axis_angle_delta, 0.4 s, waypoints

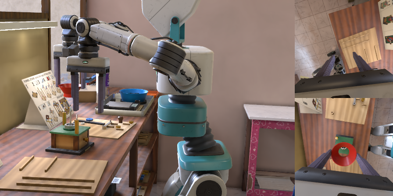R 506 -38 279, 0 -1 -100, -97 24 0, 102. L 370 370 273, 0 0 -100, 97 -24 0, 75. Base. Camera 170 1712 573, 1 -98 -19, -100 -1 3

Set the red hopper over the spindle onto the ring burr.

right position: 0.0 -0.1 -7.3; rotation: 0.93 -0.35 -0.10 0.4; gripper: 9.8
left position: 0.0 0.0 0.0
base: 0.0 0.0 0.0
